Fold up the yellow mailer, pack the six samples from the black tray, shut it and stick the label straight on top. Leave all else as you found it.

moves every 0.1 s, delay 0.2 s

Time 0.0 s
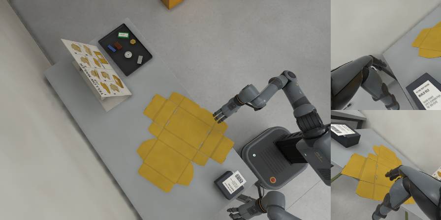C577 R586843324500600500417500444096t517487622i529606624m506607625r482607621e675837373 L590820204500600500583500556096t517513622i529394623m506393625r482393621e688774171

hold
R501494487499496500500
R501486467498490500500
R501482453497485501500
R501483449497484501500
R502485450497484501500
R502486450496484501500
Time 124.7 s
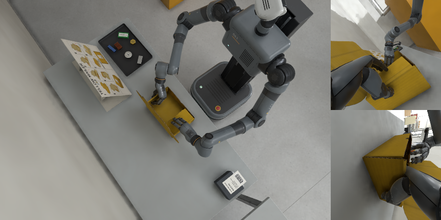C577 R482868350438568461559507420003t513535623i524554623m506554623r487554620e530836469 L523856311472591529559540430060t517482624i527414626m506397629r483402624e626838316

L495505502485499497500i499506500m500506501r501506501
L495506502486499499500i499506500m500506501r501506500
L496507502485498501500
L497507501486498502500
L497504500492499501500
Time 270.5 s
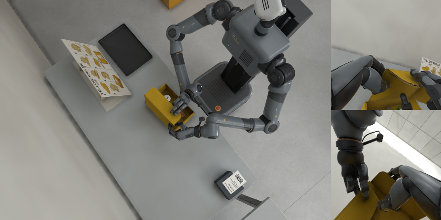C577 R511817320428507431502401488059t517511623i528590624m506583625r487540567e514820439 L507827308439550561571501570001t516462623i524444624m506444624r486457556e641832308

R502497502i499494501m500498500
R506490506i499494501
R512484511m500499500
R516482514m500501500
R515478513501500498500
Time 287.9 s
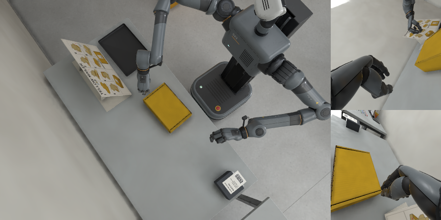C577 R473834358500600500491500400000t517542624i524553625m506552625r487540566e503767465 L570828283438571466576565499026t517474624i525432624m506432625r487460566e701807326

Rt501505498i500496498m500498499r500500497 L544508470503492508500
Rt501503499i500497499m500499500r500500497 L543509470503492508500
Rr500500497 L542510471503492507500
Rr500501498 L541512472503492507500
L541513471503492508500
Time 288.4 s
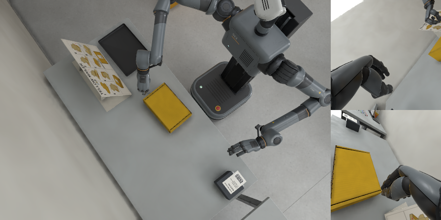C577 R473834358500600500491500400000t517543623i524554625m506552624r487541562e503767465 L593832267434564460564575514026t517474624i525432624m506432625r487460566e707812344

L541515471503491508500e495517518
L541517472503490509500e493519516
L540520473504490510500e490520513
L534519477503491509500e490518509
L518511487502494505500
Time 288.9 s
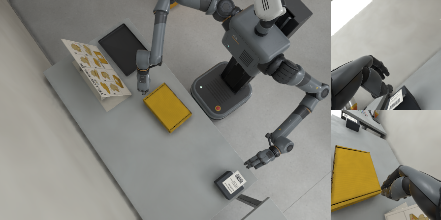C577 R473834358500600500491500400000t517543623i524554625m506552624r487541561e503767465 L615841251431555452547583528026t517474624i525432624m506432625r487460566e705820353

L505503496
hold
hold
hold
hold
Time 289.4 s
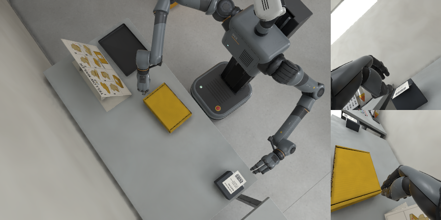C577 R473834358500600500491500400000t517543623i524554625m506552624r487541561e503767465 L620844248432553450542585532026t517474624i525432624m506432625r487460566e703823354

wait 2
L492513495
L486527489
L484530486500499500500
L484525487
L484516487
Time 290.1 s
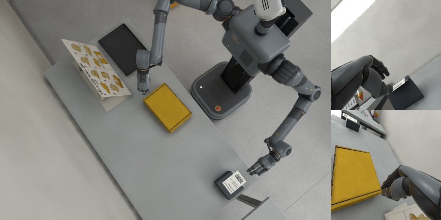C577 R473834358500600500491500400000t517543623i524554625m506552624r487541561e503767465 L615852244432553450542585532026t517474624i525432624m506432625r487460566e698828350

L484507488
L484502488
L485500488
L491499493
hold
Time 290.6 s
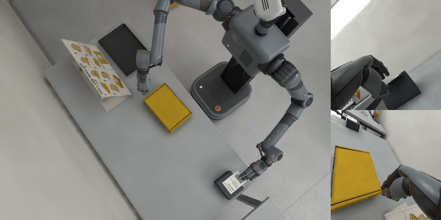C577 R473834358500600500491500400000t517543623i524554625m506552624r487541561e503767465 L606857237432553450542585532026t517474624i525432624m506432625r487460566e691833342

hold
hold
hold
Lt500494500i500504500m500505500
hold
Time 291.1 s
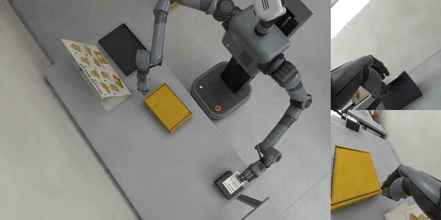C577 R473834358500600500491500400000t517543623i524554625m506552624r487541561e503767465 L605857237432553449542585532026t517474624i525432624m506432625r487460566e690833342

L500500500t500495500i500504500m500505500
Lt500496500i500504500m500505500
Lt500496500i500504500m500505500
Lt500496500i500504500m500505500
Lt500496500i500504500m500505500
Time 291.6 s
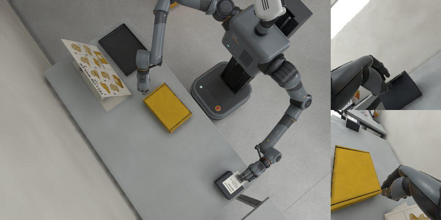C577 R473834358500600500491500400000t517543623i524554625m506552624r487541561e503767465 L605857237432553449542585532011t517467624i525439624m506440625r487460566e690833342

Lt500496500i500504500m500505500
Lt500495500i500505500m500505500
Lt500495500i500505500m500504500
Lt499500500i500505500m500501500
Lt500496498i500500499m500503498
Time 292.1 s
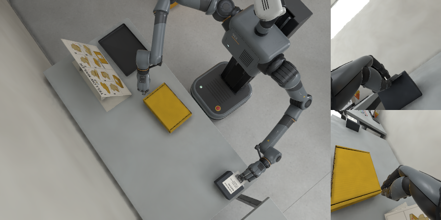C577 R473834358500600500491500400000t517543623i524554625m506552624r487541561e503767465 L605857237432553449542585532000t517462624i524445625m506446626r487460566e690833342

Lt501493498i500501499m500504498r500500497
Lt501493498i500500499
Li500502499r500500497
Rt500503499 Lr500500497
Lm500505498r500500497
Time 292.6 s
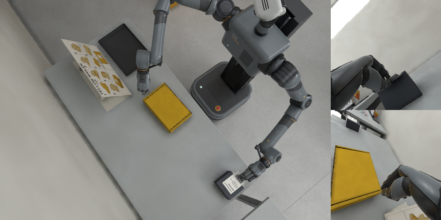C577 R473834358500600500491500400000t517543623i524554625m506552624r487541561e503767465 L605857237432553449542585532000t517461624i524445624m506446625r487460564e690833342

Lr500499498
hold
Rt501504499
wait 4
Rr500500501 L501494501
L502488501
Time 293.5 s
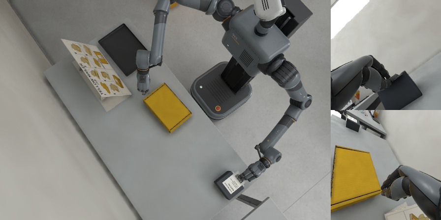C577 R473834358500600500491500400000t517543624i524554625m506552624r487541561e503767465 L605857237432553449542585532000t517461624i524446624m506446625r487459561e690833342

L502483502
L502479502
L501473502
Ri500498499 L500467501
L500463501
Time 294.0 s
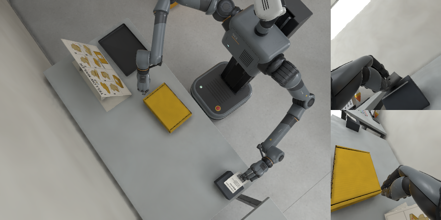C577 R473834358500600500491500400000t517543624i524554625m506552624r487541562e503767465 L606847238432553449542585532000t517460624i524445624m506448625r487459561e694830343

L501463501
Ri500497499 L501477501
L500491501
hold
hold
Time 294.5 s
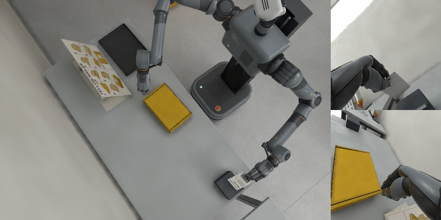C577 R473834358500600500491500400000t517543624i524554625m506552624r487541562e503767465 L606833238432553449542585533000t517460624i524445624m506448625r487459561e698824342

Rr500500499 L487482500499500501500
L474464500
L467458501500499501500
L466460504
L466461506500499501500
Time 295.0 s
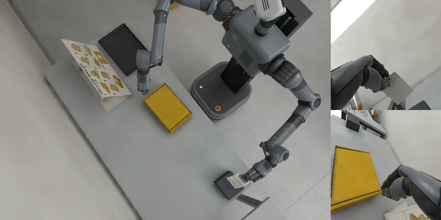C577 R473834358500600500491500400000t517543624i524554625m506552624r487541561e503767465 L597821238432552449541585532000t517460624i524445624m506448625r487459561e696825337

L466462508500499501500
L464464511
L463466514500499501500
L462468516
L462471518500499501500
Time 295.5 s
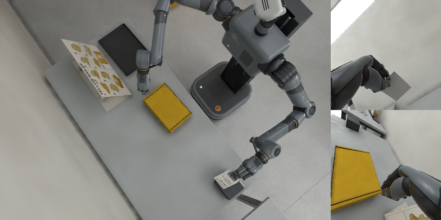C577 R473834358500600500491500400000t517543624i524554625m506552624r487541561e503767465 L578801243432552448540586533000t517460624i524445624m506448625r487459561e687827326

L461474521500499501500
L461477524500499501500
L460479527500499501500e464507483
L460482528500499501500e462507485
L461487530500499501500e460508489
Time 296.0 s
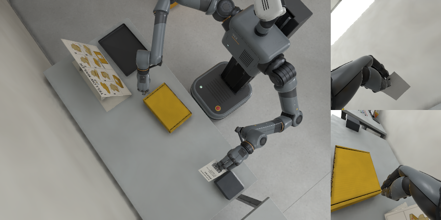C577 R473834358500600500491500400000t517543624i524554625m506552624r487541561e503767465 L556787255432551447538586534000t517460624i524445624m506448625r487459561e669831316

L462490532501499502500e459509493
L463494534e459509497
L463498536500499501500e460508501
L464502538500499501500
L466505539
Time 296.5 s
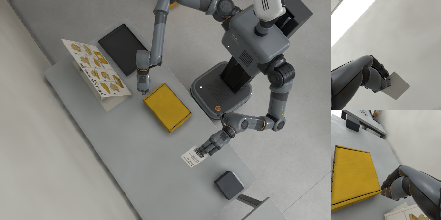C577 R473834358500600500491500400000t517543624i524554625m506552624r487541561e503767465 L535783273432550446535587535000t517460624i524445624m506448625r487459561e647836313

L468509539500500501500
L469513540e470509516
L472517541501500501500e476509517
L475520541501499501500e479509519
L478523540e484509520
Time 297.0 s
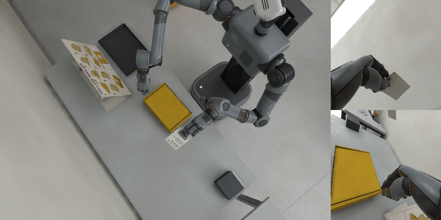C577 R473834358500600500491500400000t517543624i524554625m506552624r487541561e503767465 L518788295432549445534587536000t517460624i524445624m506448625r487459561e629842321

L479526541e487509521
L482530540500500500500e492509521
L485532538e495508520
L487535538501500501500e498507519
L490536537501500501500e499506517
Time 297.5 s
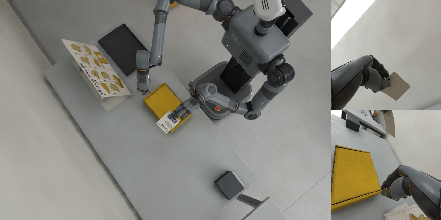C577 R473834358500600500491500400000t517543624i524554625m506552624r487541561e503767465 L508802317433548444532588536000t517460624i524445624m506448625r487459561e623847332

L493538536e501506516
L495539535500500500500e500502507
L497541534501499500500e498500500
L499538529e499501503
L500525517500500500500
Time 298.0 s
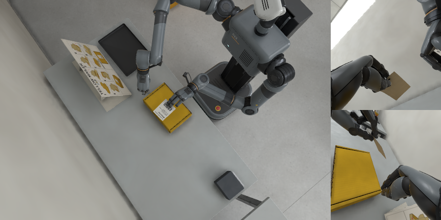C577 R473834358500600500491500400000t517543624i524554625m506552624r487541561e503767465 L505823337433547443530588537000t517460624i524445624m506448625r487459561e623849337

L500508506
hold
hold
L503513501
L505526504
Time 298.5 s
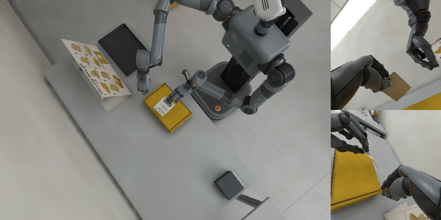C577 R473834358500600500491500400000t517543624i524554625m506552624r487541561e503767465 L505829341433547443530588537000t517460624i524445624m506448625r487459561e623849339

L506528506
L507524507500501499500
L507522506
L506520506
L506517505
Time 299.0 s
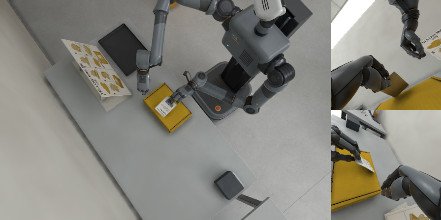C577 R473834358500600500491500400000t517543624i524554625m506552624r487541561e503767465 L508842344432547443531588537000t517460624i524445624m506448625r487459561e628850339

L506516505
L504510503
hold
hold
hold
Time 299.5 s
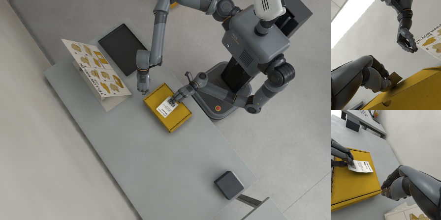C577 R473834358500600500491500400000t517543624i524554625m506552624r487541561e503767465 L510848346432547443530588537000t517460624i524445624m506448625r487459561e630851340

L501500501498502498500
L502500502496504496500
L502500502495506496500
L502500501495506496500
hold
